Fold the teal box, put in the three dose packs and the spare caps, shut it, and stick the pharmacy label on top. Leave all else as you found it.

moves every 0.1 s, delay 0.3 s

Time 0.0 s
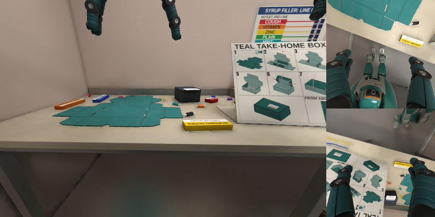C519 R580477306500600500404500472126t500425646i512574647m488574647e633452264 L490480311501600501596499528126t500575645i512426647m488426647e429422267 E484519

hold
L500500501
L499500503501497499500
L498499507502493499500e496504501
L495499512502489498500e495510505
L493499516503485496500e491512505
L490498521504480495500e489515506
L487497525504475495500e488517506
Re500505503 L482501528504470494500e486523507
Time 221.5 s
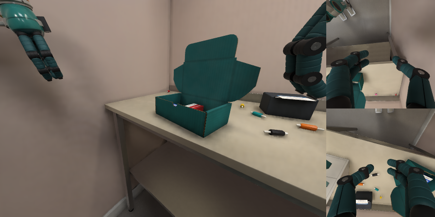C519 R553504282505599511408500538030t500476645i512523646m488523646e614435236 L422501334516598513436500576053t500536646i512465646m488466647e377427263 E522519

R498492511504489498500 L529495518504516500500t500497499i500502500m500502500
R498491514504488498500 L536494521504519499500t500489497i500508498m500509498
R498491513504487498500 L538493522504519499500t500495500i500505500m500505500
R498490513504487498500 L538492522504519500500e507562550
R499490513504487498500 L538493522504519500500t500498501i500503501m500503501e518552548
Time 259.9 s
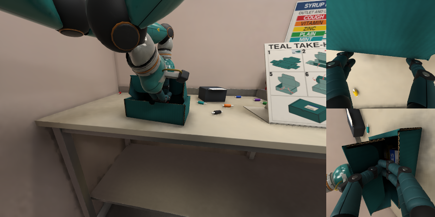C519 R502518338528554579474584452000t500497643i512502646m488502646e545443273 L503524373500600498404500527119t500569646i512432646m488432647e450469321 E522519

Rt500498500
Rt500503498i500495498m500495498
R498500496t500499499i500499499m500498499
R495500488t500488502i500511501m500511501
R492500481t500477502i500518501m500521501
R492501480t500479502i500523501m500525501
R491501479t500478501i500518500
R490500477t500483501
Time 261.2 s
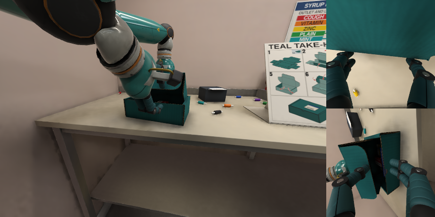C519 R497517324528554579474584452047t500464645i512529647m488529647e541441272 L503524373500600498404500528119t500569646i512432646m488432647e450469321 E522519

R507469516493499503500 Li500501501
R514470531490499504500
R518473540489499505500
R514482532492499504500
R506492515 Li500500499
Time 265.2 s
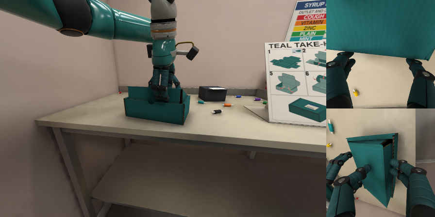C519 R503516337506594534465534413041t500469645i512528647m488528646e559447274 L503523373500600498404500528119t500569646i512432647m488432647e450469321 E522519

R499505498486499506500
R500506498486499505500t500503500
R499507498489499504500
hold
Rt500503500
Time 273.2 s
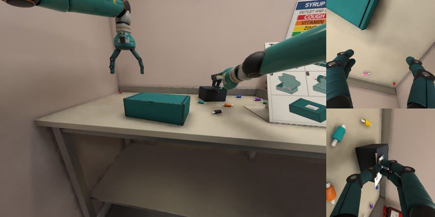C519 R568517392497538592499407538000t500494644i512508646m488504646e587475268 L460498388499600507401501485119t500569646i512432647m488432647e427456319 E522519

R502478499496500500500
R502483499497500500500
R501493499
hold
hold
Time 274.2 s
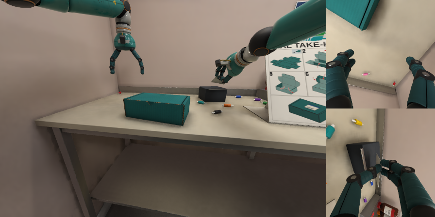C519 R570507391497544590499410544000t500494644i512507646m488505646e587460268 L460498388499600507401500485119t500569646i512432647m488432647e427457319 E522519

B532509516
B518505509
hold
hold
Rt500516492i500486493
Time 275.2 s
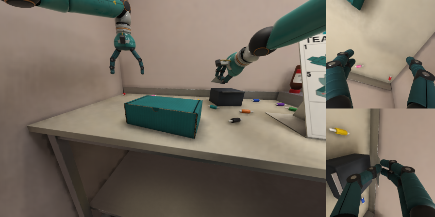C519 R570507391497544590499410544000t500494644i512507646m488505646e587460268 L460498388499600507401500485119t500569646i512432647m488432647e427456319 E522519

R468500476498505500500
R461496472499506500500 L500501500
R461494472499507500500e500492499
R462496472499507501500e494490502
R462497472499506501500e491492504
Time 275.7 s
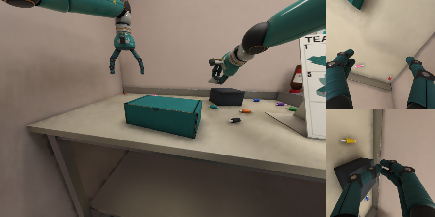C519 R561506384502545589501411545000t500494644i512507646m488505646e590460266 L460498388499600507401500485119t500569646i512432647m488432647e427457319 E522519

R461498472499506500500e487494506
R461500472499507500500e482495508
R461501472498507500500
R461502472498507500500
R461504471499507500500
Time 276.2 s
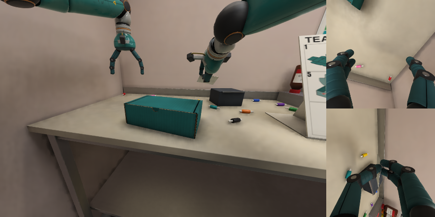C519 R543504370511546588506411545000t500494644i512507646m488505646e587457267 L460498388499600507401500485119t500569646i512432647m488432647e427457319 E522519

R461504471499507500500e470499510
R462503472499506501500e468497509
R461503472499506501500
R461504472498507500500
R462504472498507500500m500484491
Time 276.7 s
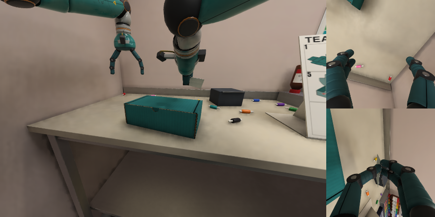C519 R520505353523548585513412546000t500494644i512507646m488505646e574456272 L460498388499600507401500485119t500569646i512432647m488432647e427457319 E522519

R462504472499507500500e458504504
R464504474499506500500e461502501
R478502483499504500500
hold
hold
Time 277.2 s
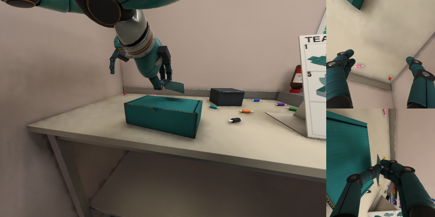C519 R500507337533550580519413546000t500494644i512507646m488505646e554458276 L460498388499600507401500485119t500569646i512432647m488432647e427457319 E522519

hold
hold
R499500500
R499504501
R498510501498500501500
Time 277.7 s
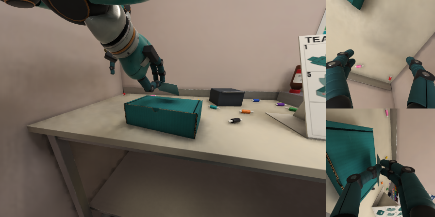C519 R496508334535550579520414546000t500494644i512507646m488505646e547458276 L460499388499600507401500485119t500569646i512432647m488432647e427457319 E522519

R497514501496500502500
R497515501494499503500
R497515500491499504500
R498512498488500505500
R499510498486500506500
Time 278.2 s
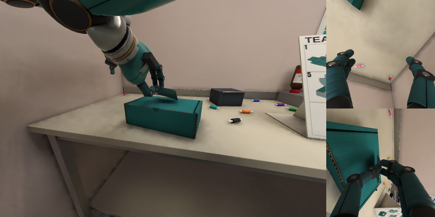C519 R495511335534553577522415548000t500494644i512507646m488505646e547461276 L460498388499600507401500485119t500569646i512432647m488432647e427457319 E522519

R500507499485500507500
R500505500485500507500e507501500
R501504501485500507500e505500500
R501503502485500507500e504502500
R501503502485500507500i500485492
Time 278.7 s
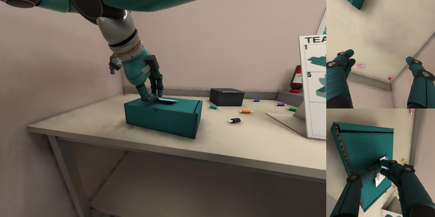C519 R494518333527575561530433568000t500494644i512507646m488505646e549465276 L460498388499600507401500485119t500569646i512432647m488432647e427457319 E522519

R501504502485500507500
R502504503485500507500
R502504503485500507500
R502505503485500506500
R502506502488500505500
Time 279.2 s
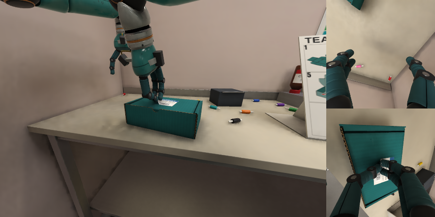C519 R494520334517590540536456582000t500494644i512507645m488505646e551466277 L460499388499600507401500485119t500569646i512432647m488432647e427457319 E522519

R501506501
hold
R501506500499500500500
hold
hold
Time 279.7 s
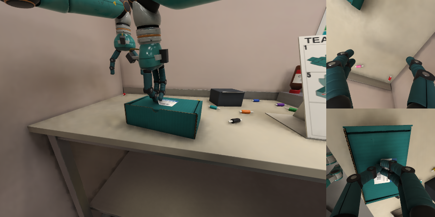C519 R494520335508598520540479589000t500494644i512507645m488505646e548467277 L460499388499600507401500485119t500569646i512432647m488432647e427457319 E522519

R501504500496500501500t500508497i500493497m500491497
R501503500493500502500t500499500i500499500m500499500
R501503500491500503500t500499500i500501500m500501500
R501502500491500504500t500498500i500503500m500503500
R501501500492500504500t500497500i500504500m500504500
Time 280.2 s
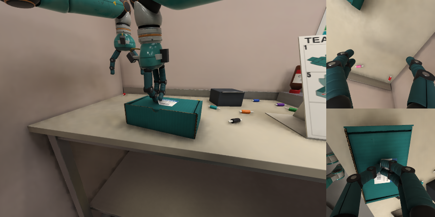C519 R494520335506599516540483590000t500494645i512507645m488505646e548467277 L460499388499600507401500485119t500569646i512432647m488432647e427457319 E522519

R501501500492500503500t500492500i500509500m500510500
R501499501491500503500t500480500i500517501m500518500
R500498501492500503500t500475500i500518501m500520501
R499498500494500503500t500477499m500514501
R500499499496500502500t500484498
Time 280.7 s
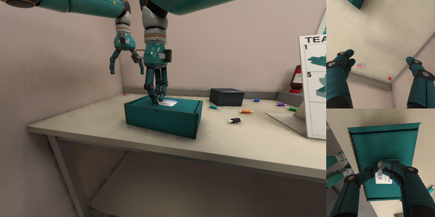C519 R494520334500600501540499592005t500489645i512512645m488510646e542467276 L460498388499600507401500485119t500569646i512432647m488432647e427457319 E522519

R500499498t500490498i500505500m500504500
Rt500496499i500502500
Rt500500501m500504500
R500500500t500504501
Rt500506501
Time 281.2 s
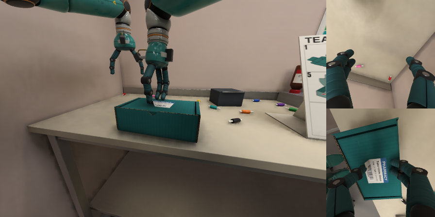C519 R494519334496599491540510591051t500460644i512529646m488528646e535466275 L460498388499600507401501485119t500569646i512432647m488432647e427457319 E522519

R500500499t500507500m500500501
Rt500507500m500499500
Rt500506500
Rt500506500m500498500
Rt500505500
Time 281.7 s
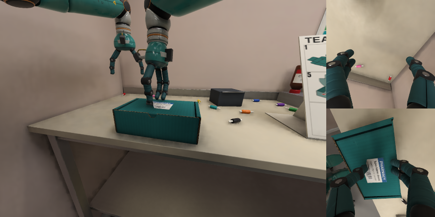C519 R494519334496599491540510591050t500464645i512530646m488531647e535466275 L460498388499600507401501485119t500569646i512432647m488432647e427457319 E522519

hold
hold
Rt500502500
hold
R500502500
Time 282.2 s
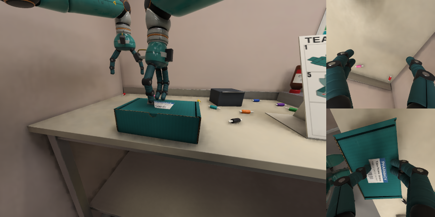C519 R494519334496599491540510591043t500470645i512530646m488530647e535466275 L460498388499600507401500485119t500569646i512432647m488432647e427457319 E522519

R500503500t500500501m500501500
Rm500501500
hold
Rt500498500
Rt500497500i500500501
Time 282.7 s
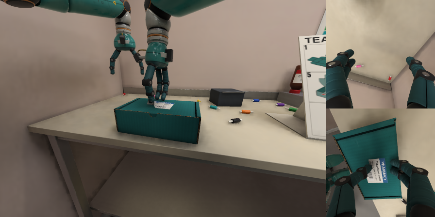C519 R494519334496600491540510591041t500471645i512530646m488529646e535466275 L460498388499600507401501485119t500569646i512432647m488432647e427457319 E522519

Rt500492500i500506501m500507501
R499502498t500481500i500516501m500518501
R499502497t500474499i500524500m500525500
R498503497t500475498i500523498m500524498
R498504497t500482497i500519498m500521498
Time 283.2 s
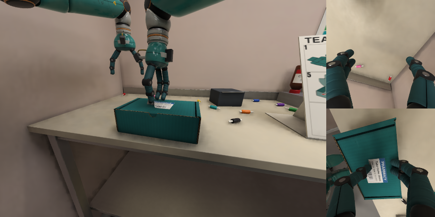C519 R494519334496600491540510591045t500469645i512531647m488531646e535466275 L460499388499600507401500485119t500569646i512432647m488432647e427457319 E522519

R498503497t500497500i500505500
R499503497t500507502i500495501
R499501497t500513501i500494501m500495501
R499499497t500516501i500490501m500484502
R498500496t500508500i500495501m500487502
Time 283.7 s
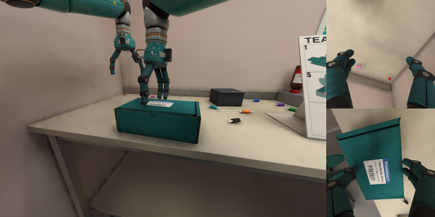C519 R493520332496600491540510591097t500443644i512556646m488559645e538467275 L460499388499600507401500485119t500569646i512432647m488432647e427457319 E522519

R498501496t500504500i500496500m500491501
R499500497t500501500i500498500m500494500
R499500497t500502500i500498500
Rt500493500i500501500m500501500
hold
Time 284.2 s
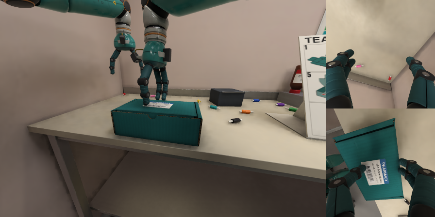C519 R493519331496600491540510591073t500458646i512548647m488548647e540467276 L460498388499600507401501485119t500569646i512432647m488432647e427457319 E522519

Rm500503500
hold
R500500500501500499500
R499500500506500497500
R499500499510500496500e517498503
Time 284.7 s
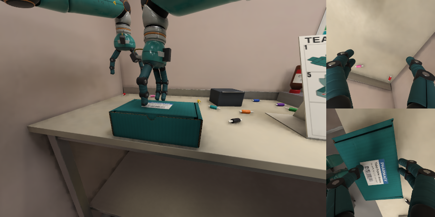C519 R493519330496599491540510591079t500452646i512548647m488548647e540468276 L460498388499600507401500485119t500569646i512432647m488432647e427457319 E522519

R500500498510500495500m500499500
R500501498508500496500
hold
R500500501
R500496502
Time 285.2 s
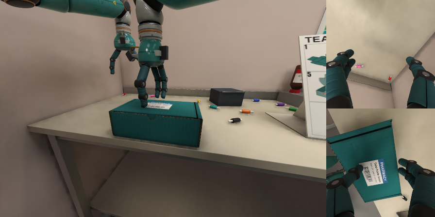C519 R492519330502600504540496592080t500451645i512548647m488548646e545467277 L460498388499600507401500485119t500569646i512432647m488432647e427457319 E522519

R500491501
R500487501
R501489502
R500494501
hold
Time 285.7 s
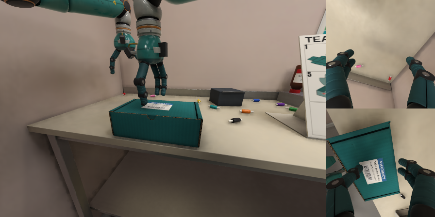C519 R492517330503600506540493591080t500451645i512548647m488548646e546466276 L460498388499600507401500485119t500569646i512432647m488432647e427457319 E522519

R500500500
hold
R500500494501498500500
R500499479504494499500
R500499465507490498500
R501500459507488497500
